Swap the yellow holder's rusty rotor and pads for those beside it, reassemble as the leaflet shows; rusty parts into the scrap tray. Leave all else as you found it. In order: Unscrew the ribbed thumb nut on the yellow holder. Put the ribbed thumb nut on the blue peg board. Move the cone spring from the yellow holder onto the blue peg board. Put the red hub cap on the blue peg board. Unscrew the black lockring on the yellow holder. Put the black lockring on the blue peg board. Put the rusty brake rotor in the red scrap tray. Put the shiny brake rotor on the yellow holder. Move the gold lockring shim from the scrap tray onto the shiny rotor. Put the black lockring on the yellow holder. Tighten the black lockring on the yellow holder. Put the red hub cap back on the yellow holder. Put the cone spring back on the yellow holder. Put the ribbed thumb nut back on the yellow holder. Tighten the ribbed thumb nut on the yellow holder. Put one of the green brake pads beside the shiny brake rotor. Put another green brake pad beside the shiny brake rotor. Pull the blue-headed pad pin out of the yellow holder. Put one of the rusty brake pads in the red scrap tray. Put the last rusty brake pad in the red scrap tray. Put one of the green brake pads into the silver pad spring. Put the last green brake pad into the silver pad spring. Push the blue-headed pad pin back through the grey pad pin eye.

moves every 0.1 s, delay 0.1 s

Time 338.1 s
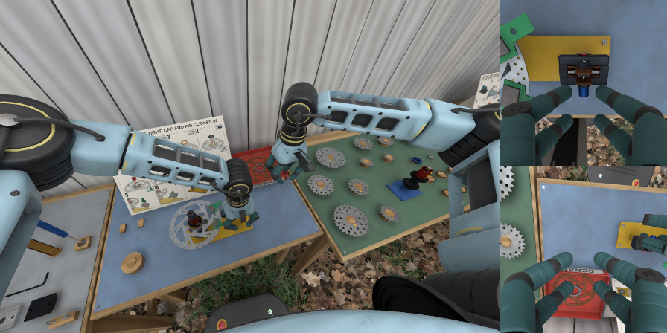C549 R528600331500600500408500461021t519481631i519519631m481519631r481481631e599546302 L495632310500600500595500530023t519520631i519480631m481480631r481520631e434535289

Lt500494500
Lt500494500i500506500m500506500r500494500
Lt500494500i500506500m500506500r500494500
Lt500494500i500506500m500506500
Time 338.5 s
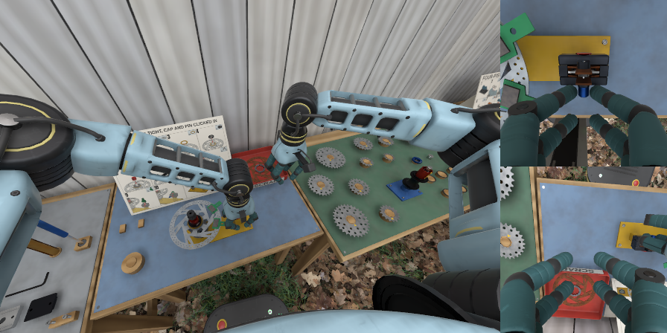C549 R528600331500600500408500461021t519481631i519519631m481519631r481481631e599546302 L495632310500600500595500530011t519513631i519486631m481486631r481514631e434535289

Lt500500499i500501500m500506500r500494500
Lt500500499m500506500r500494500
Lt500496498i500505498m500502499r500498499
Lt500490497i500513495m500508496r500492496
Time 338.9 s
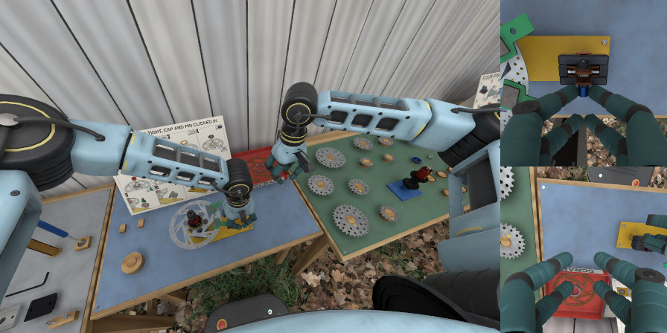C549 R528600331500600500408500461021t519481631i519519631m481519631r481481631e599546302 L495632310500600500595500530009t519512632i519487632m481493631r481508631e434535289

Lt500484494i500521491m500516491r500484491
Lt500482492i500525487m500521488r500480488
Li500525487
L499500498m500519489
L499500497
L500500496
L500500494
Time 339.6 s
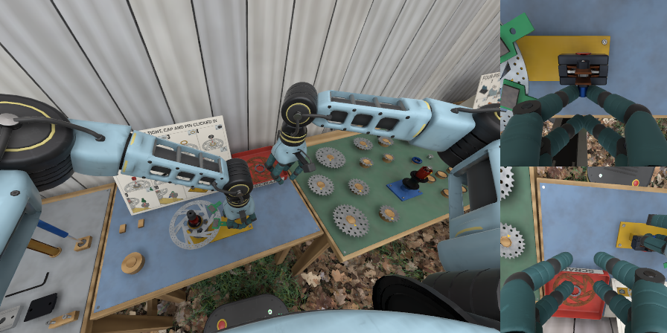C549 R528600331500600500408500461021t519481631i519519631m481519631r481481631e598545302 L495632310500600500595500530005t519510631i519489632m481495630r481505630e434535289

L501500493
L501500491
L502499489
L502499490
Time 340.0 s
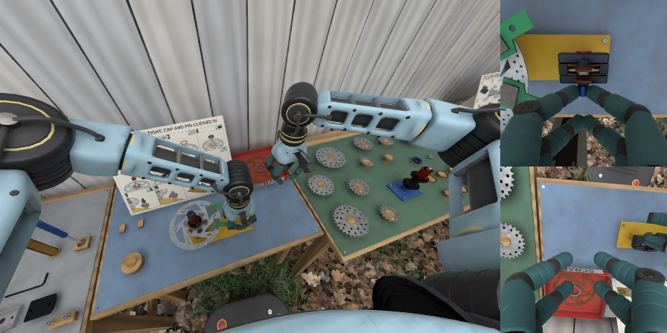C549 R528600330500600500408500461021t519481631i519519631m481519631r481481631e599545302 L495632308500600501595500531005t519510631i519489632m481495630r481505630e435534288

hold
hold
hold
L499500498
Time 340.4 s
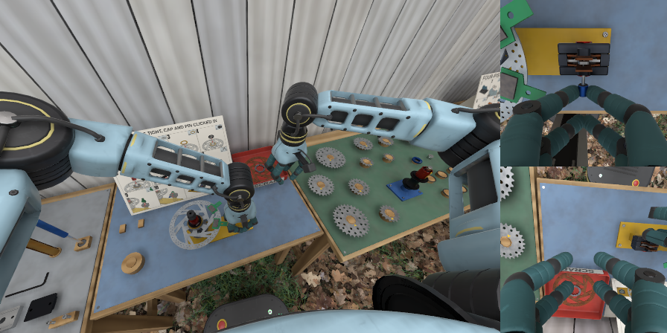C549 R528600331500600500408500461021t519481631i519519631m481519631r481481631e599545302 L496632307500600501595500530005t519510631i519489632m481495630r481505630e435534289

hold
L500500497
L501500493
L503499488
